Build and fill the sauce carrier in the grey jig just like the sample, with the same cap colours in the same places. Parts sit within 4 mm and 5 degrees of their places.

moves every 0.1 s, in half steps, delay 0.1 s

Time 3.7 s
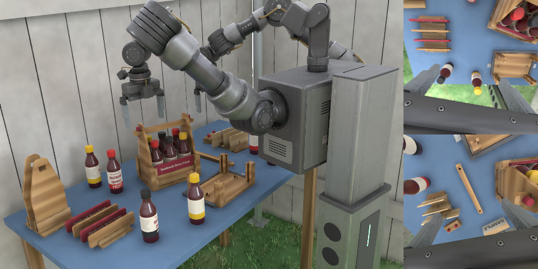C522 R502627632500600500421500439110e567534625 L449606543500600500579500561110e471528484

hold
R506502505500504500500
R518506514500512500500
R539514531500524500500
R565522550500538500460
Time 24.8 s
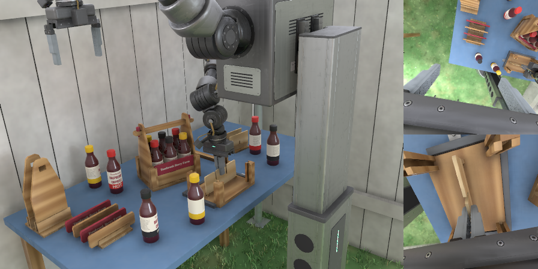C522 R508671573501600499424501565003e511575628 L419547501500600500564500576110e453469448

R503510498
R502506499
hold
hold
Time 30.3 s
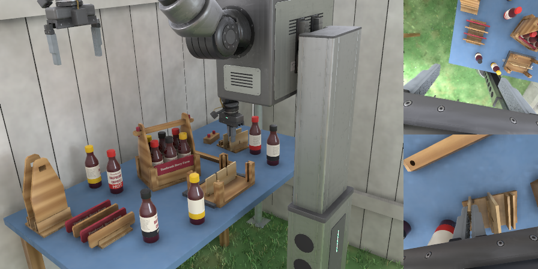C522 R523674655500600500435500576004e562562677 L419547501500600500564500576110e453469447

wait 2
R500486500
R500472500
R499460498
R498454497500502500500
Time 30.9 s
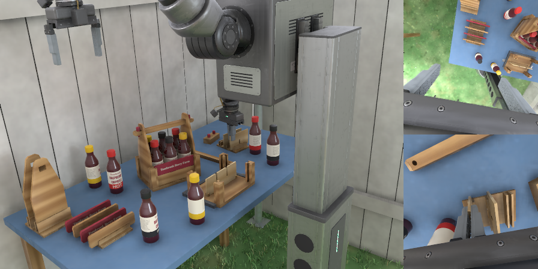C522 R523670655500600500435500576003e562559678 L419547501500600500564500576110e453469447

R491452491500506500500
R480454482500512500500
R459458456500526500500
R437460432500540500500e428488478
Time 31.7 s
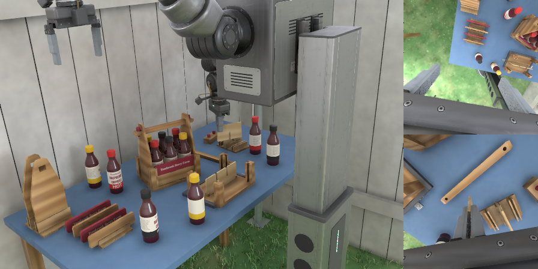C522 R506653635500600500471500596003e541553670 L419547501500600500564500576110e453469448

R450474386500560500500
R458480383500560500500e405494425
R466488377500562500500e404488416
R472494375500560500500e408486408
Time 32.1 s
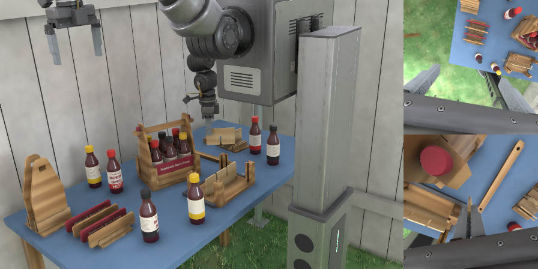C522 R496648611500600500513500599003e522553656 L419547501500600500564500576110e453468448

R487500374500558500500e421502406
R495500376500558500500e429506401
R504506392500550500500e441502407
R507510409500542500500e457508423
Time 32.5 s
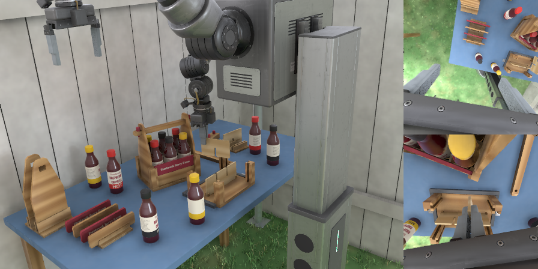C522 R494648586500600500551500586003e507553636 L419547501500600500564500576110e453469448

R506514439497528500500
R504516468499516498500
R502512489500506500500
hold
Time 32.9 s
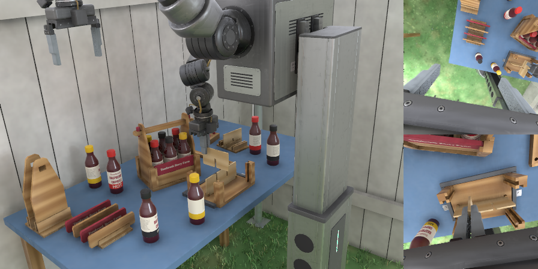C522 R495651575501600500565500576003e504556629 L419547500500600500564500576110e453469448

hold
hold
hold
R500510500
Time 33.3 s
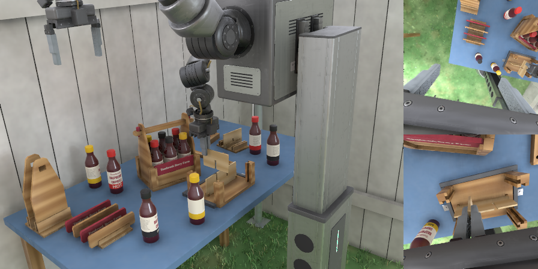C522 R495651575500600500565500576003e504557629 L419547501500600500564500576110e453469448

R500520500
R500524500
R500522500
R500526500
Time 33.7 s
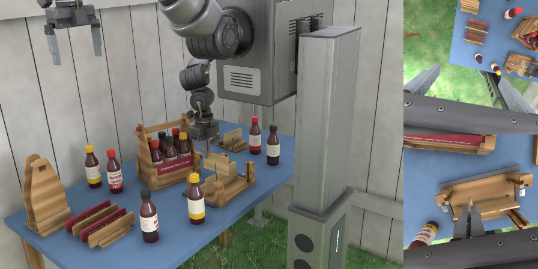C522 R495655575501600500565500576003e505560628 L419547501500600500564500576110e453469447

R500530500500502500500
R502542499
R502552499
R501556502
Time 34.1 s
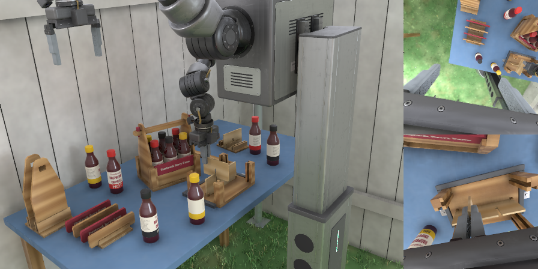C522 R495662574501600500566500576003e506566627 L419547501500600500564500576110e453469447

R500554500
R500540500e518542497
R500524500e517534503
R501510502
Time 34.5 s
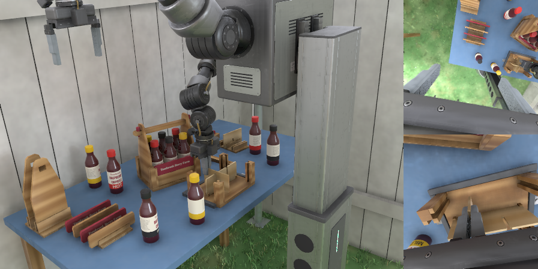C522 R495672574501600500566500576003e509574626 L419547501500600500564500576110e453469447

hold
R500500500
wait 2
R500500500500500500514
hold
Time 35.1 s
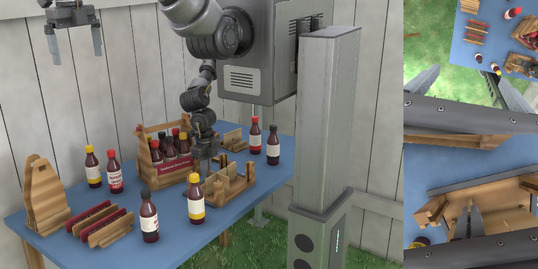C522 R495673574501600500566500576003e509574626 L419547501500600500564500576110e453469447

hold
hold
hold
hold
R500484500
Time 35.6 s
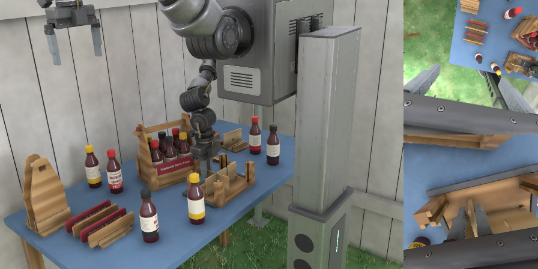C522 R495673574501600500566500576017e509574626 L419547501500600500564500576110e453469447

R500466500
R500448503
R503440508500502500500
R509434526500514500500
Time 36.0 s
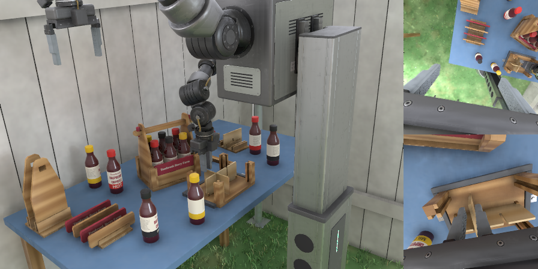C522 R495664575500600500566500575017e508569628 L419547501500600500564500576110e453469447

R516434550500526500506e508446553
R522438580500542500500e521430578
R530446601499554498500e535422590
R535460618499562498500e559440603
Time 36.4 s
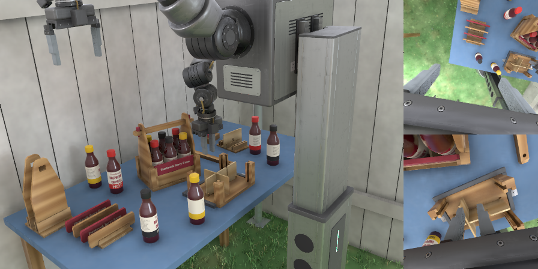C522 R499651589500600499584500555023e512556643 L419547500500600500564500576110e453469447

R537472621500564500500e576460603
R535480622500564500500
R535480622502564499500
R537480624500566497500
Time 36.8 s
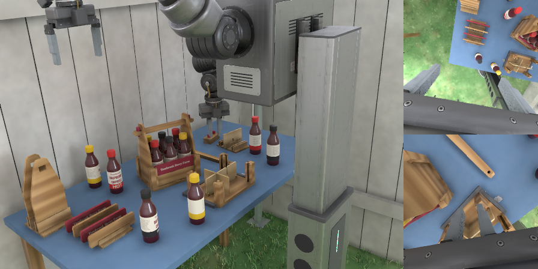C522 R506646614500600499599500513023e529549663 L419547501500600500564500576110e453469447

R535480622500564500500
R535480622500564500500
R535482622502564499500
R534488620502564499500
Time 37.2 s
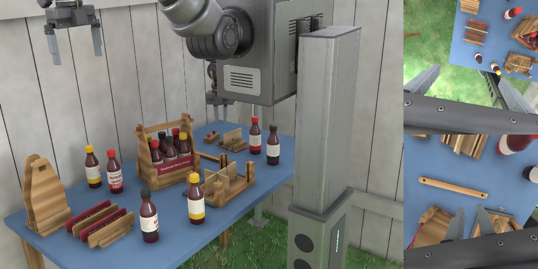C522 R513642639500600500595500467023e551544677 L419547501500600500564500576110e453469447

R534504616500564500500
R530540601500556500500
R526576585500544500500
R520588567502534499500
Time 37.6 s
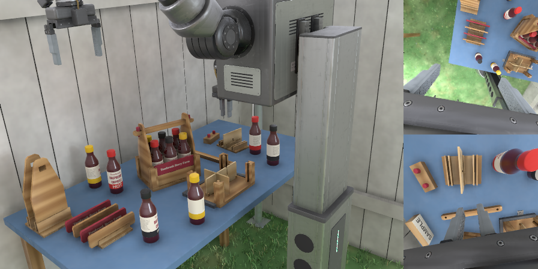C522 R519649660500600499575500433023e567548682 L419547501500600500564500576110e453469447

R515580548502526499500
R508558529503516500500
R505538514
R501518504501502502500
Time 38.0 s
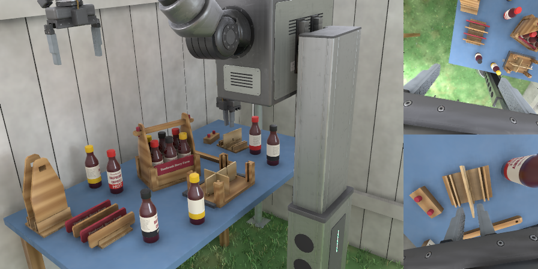C522 R521661667500600500565500424023e569556681 L419547501500600500564500576110e453469447

hold
hold
hold
R499512498
R498526497
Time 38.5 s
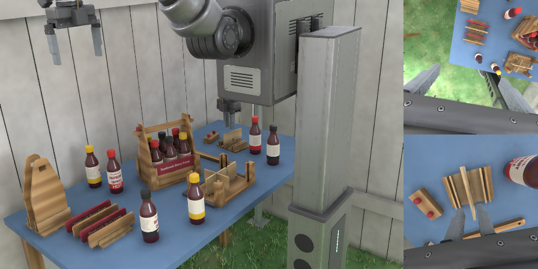C522 R521662668500600500565500424023e569557680 L419547501500600500564500576110e453469447

R498542497
R499546498
R499540498e486520490
R500530500
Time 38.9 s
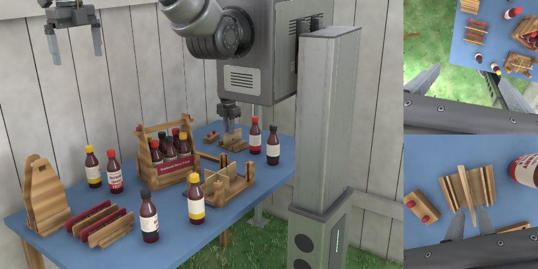C522 R521671667500600500565500424023e566562678 L419547501500600500564500576110e453469447

R500516500
hold
hold
R500498500500500500476
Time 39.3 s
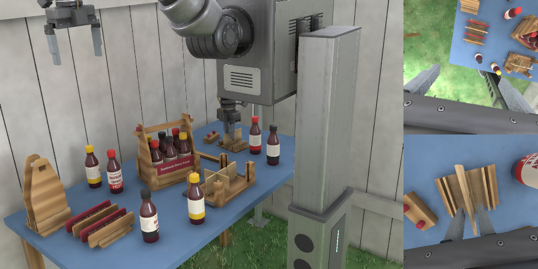C522 R521674667500600500565500424023e566563678 L419547501500600500564500576110e453468447

hold
R500500500
hold
hold
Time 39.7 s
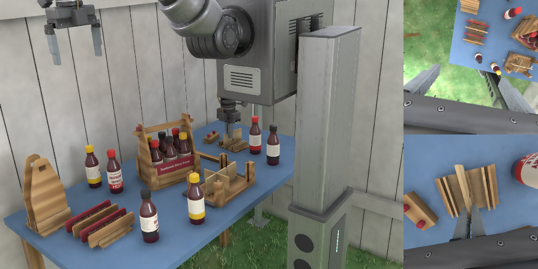C522 R521673667500600500565500424004e566563678 L419547501500600500564500576110e453468447

hold
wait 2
R500486500
R500472500
R500460500
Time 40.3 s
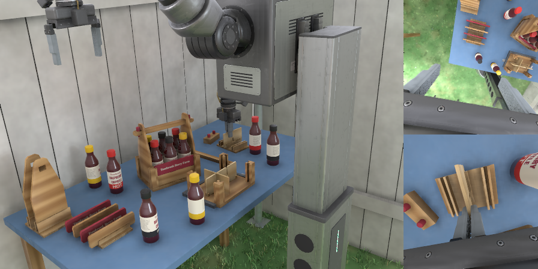C522 R521671667500600500565500424003e566562679 L419547501500600500564500576110e453468447

R500454497500498500500
R501452487500492500500
R498454470500484500500
R497462434499466498500
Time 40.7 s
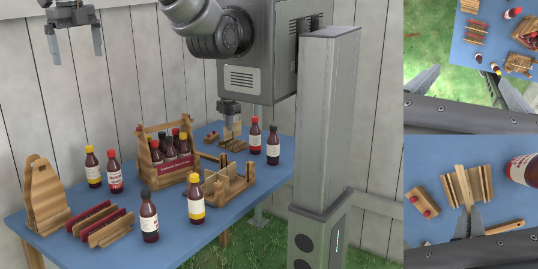C522 R521662664500600500569500428003e568556680 L419547501500600500564500576110e453468447

R495468403500448500500
R494470381500436500500e441488486
R494470374500432500500
R494470371499430498500
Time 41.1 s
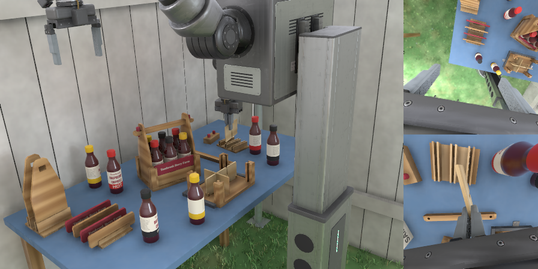C522 R520655642499600500592501461003e558554678 L419547501500600500564500576110e453469448

R496470370499430498500
R494470374499432498500
R494472374500432500500
R493478370500430500500e379502417
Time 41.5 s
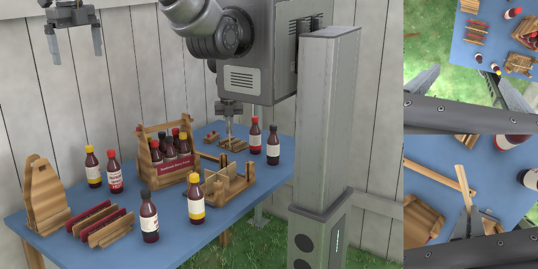C522 R519649616500600500600500510003e537554668 L419547501500600500564500576110e453469448

R493486370500430500500e378500401
R492492368500430500500e374490378
R494498371499432498500e390494372
R496504385499438498500
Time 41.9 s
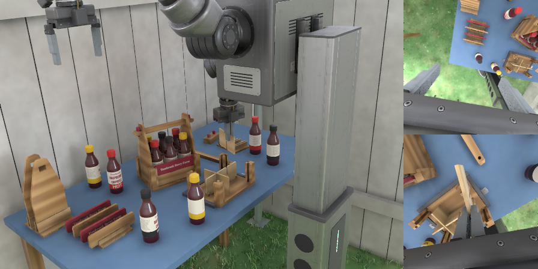C522 R517647590500600500583500555003e513553645 L419547501500600500564500576110e453469448

R497510406500450500500
R499516437500466500500
R501518467500482500500
R499512488498492501500
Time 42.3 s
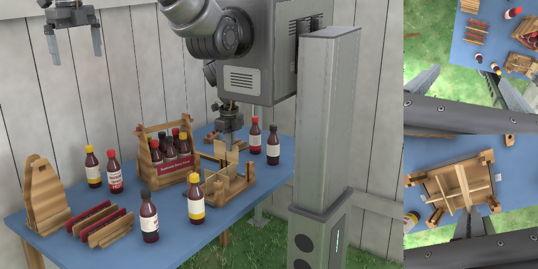C522 R517650576500600501566499575003e505557630 L419547500500600500564500576110e453469448

hold
hold
hold
hold
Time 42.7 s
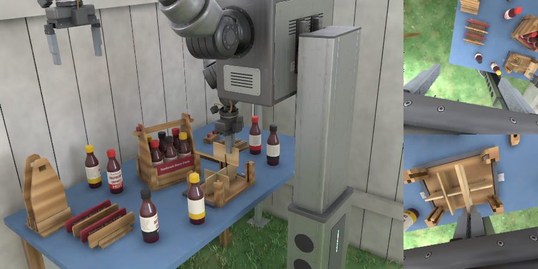C522 R517651575500600500565500576003e505558630 L419547501500600500564500576110e453469448

R502510499
R503520500
R503526500502502499500
R502524499
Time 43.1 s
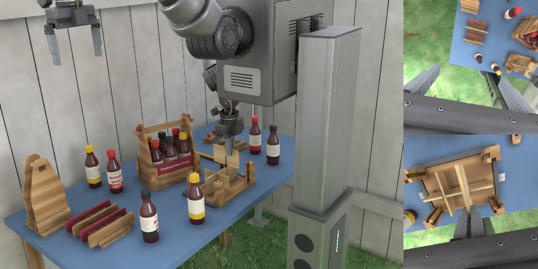C522 R517654575500600500565500576003e506561630 L419547501500600500564500576110e453469447

R500524500500500500500
R500528500
R502540499
R500552500
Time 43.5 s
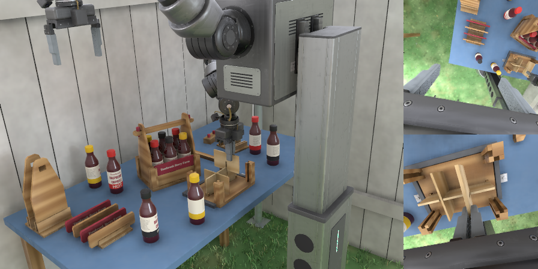C522 R517660575500600500565500576003e508566630 L419547501500600500564500576110e453469447

R501560502
R500556500e525550504
R500540500e525544504
R502524499e522534507
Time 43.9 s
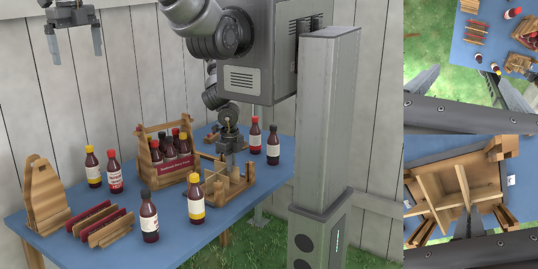C522 R517671575501600500565499576003e512576630 L419547501500600500564500576110e453469447

R500512500
hold
hold
hold
R500500500500500500514
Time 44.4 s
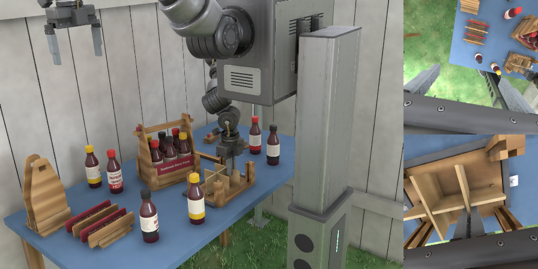C522 R517673575500600500565500576003e514578631 L419547501500600500564500576110e453469447

hold
hold
hold
hold
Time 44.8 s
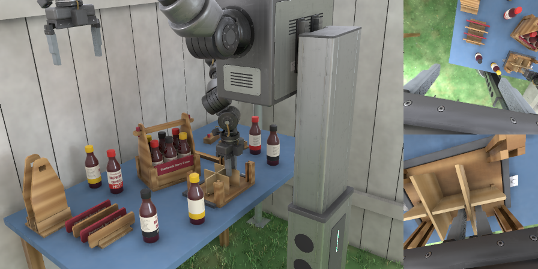C522 R517673575500600500565500576017e514578630 L419547501500600500564500576110e453469447

hold
R500486500
R501468502
R501450502
R502442506500502500500
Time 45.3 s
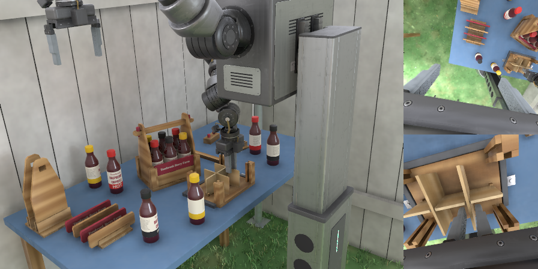C522 R517667575500600500565500576017e512574631 L419547501500600500564500576110e453469447

R499440526500508500500
R500444552499514498500e502436548
R502450582499522498500e521428578
R504454605500530500500e546434600
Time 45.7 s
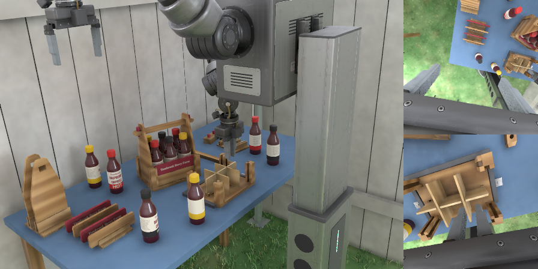C522 R517655585500600500572500570017e512562640 L419547500500600500564500576110e453469447

R505454617500534500500
R505454617500532500500
R505454617500532500500
R504454615500532500500
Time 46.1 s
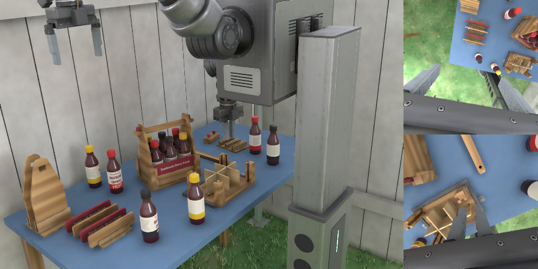C522 R518646608500600500586500551017e528550662 L419547501500600500564500576110e453469447

R502454616502534499500
R502454616502534499500
R502454616500534500500e597444554
R503454618500532500500e596448545
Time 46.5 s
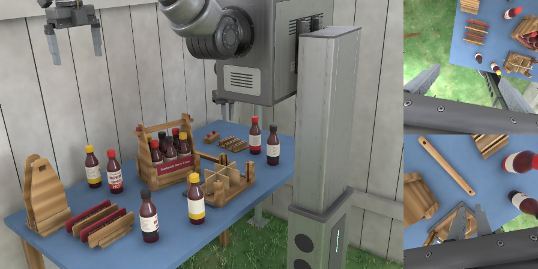C522 R518637632500600500596500529017e548539676 L419547501500600500564500576110e453469447

R503454618500532500500e588448533
R502454616500534500500e583456527
R502456614500534500500e573462519
R503456611500532500500e560470511
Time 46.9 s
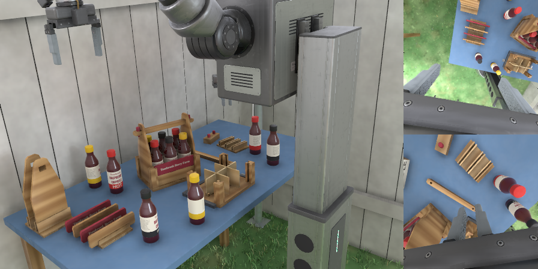C522 R519627656500600500600500506017e565530682 L419547501500600500564500576110e453469447

R502460599502528499500e545470508
R502468582502522499500e530474504
R502476558500516500500e514478500
R501486536500510500500e510488500
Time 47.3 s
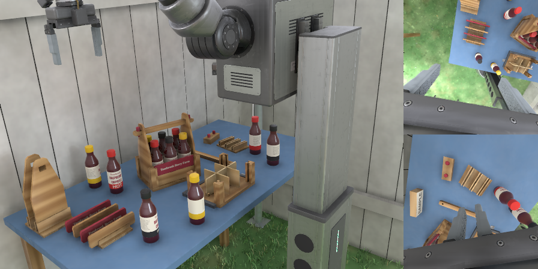C522 R519620673500600499600500490017e572524683 L419547501500600500564500576110e453468447

R500494517
hold
R500500500
hold
hold
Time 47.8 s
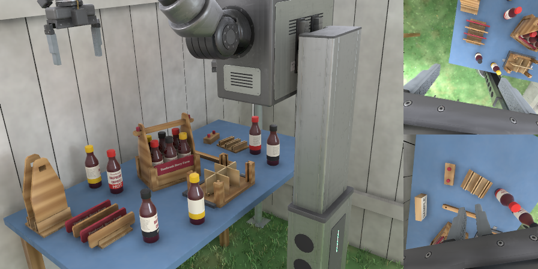C522 R519620675500600500599500488017e573524683 L419547501500600500564500576110e453469447

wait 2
L499500498
L497502492
L494506485503500500500
L493510476506498501500e507514473
L490514468506498501500e510518466
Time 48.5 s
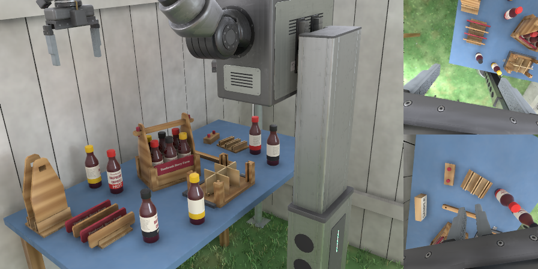C522 R519620675500600500599500488017e573524683 L418547499500600501564500576110e453469446

L488518459507498503500e511522460
R500498500 L488524455508500501500e511528453
L487532450510500500500e509536447
L487540448510502500500e508544445
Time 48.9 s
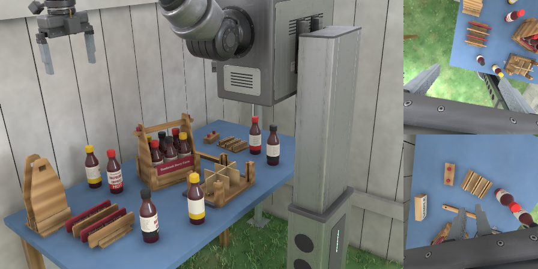C522 R519620675500600500599500488017e573524683 L416552491499600507564495577110e456476435

L488550449510502500500e509552444
L492560451510504500500e507560444
L497568458512506499500e504568443
L502576464512510499500e501576446
